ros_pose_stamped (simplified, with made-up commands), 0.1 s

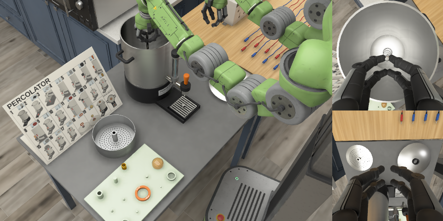R 494 -370 270, 0 0 -100, -97 26 0, 12, tips 19 -14 146, 18 14 147, -18 14 147, -18 -14 146. L 665 -85 335, 16 -22 -96, -82 -58 0, 4, tips 19 8 146, 18 -12 146, -18 -5 145, -18 5 145. Base. Camera 137 813 1256, 26 -53 -81, -89 -45 1
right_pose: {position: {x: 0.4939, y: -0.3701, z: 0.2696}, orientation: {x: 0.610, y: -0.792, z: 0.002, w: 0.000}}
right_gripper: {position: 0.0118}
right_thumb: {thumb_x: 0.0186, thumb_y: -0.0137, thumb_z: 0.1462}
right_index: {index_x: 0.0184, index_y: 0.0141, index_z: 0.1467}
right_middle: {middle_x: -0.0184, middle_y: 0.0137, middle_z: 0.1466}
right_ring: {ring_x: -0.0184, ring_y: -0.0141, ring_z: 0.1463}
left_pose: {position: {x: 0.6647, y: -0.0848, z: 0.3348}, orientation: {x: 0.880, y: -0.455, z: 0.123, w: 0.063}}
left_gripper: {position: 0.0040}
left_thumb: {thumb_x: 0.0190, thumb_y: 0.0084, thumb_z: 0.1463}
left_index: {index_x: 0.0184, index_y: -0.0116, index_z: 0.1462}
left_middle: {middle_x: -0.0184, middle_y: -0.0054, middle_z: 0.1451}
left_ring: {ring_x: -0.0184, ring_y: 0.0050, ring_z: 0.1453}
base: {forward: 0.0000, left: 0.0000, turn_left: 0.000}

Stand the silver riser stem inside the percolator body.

right_pose: {position: {x: 0.4937, y: -0.3701, z: 0.2697}, orientation: {x: 0.610, y: -0.792, z: 0.002, w: 0.001}}
right_middle: {middle_x: -0.0184, middle_y: 0.0135, middle_z: 0.1466}
left_pose: {position: {x: 0.6646, y: -0.0848, z: 0.3351}, orientation: {x: 0.880, y: -0.455, z: 0.123, w: 0.063}}
left_gripper: {position: 0.0000}
left_thumb: {thumb_x: 0.0187, thumb_y: -0.0060, thumb_z: 0.1391}
left_index: {index_x: 0.0174, index_y: 0.0088, index_z: 0.1368}
left_middle: {middle_x: -0.0184, middle_y: 0.0118, middle_z: 0.1355}
left_ring: {ring_x: -0.0184, ring_y: -0.0123, ring_z: 0.1356}
base: {forward: 0.0001, left: 0.0000, turn_left: 0.000}
